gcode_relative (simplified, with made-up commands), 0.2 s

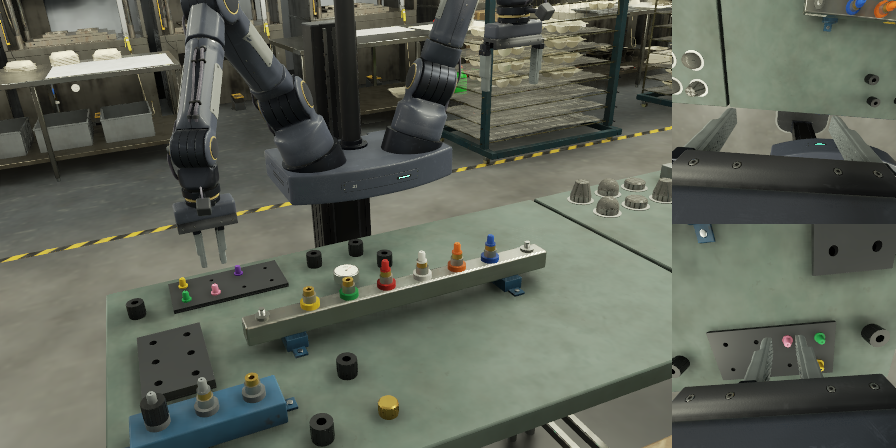R 405 -467 930, 0 0 -100, 0 -100 0, 27. L 395 207 1185, 0 0 -100, 0 -100 0, 110. Base. Camera 1429 -552 1437, -86 29 -41, 34 94 -7

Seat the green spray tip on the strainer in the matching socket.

T1 G91 G1 X-19.7 Y-31.0 Z-13.8
T2 G91 G1 X-0.1 Y-0.5 Z0.1
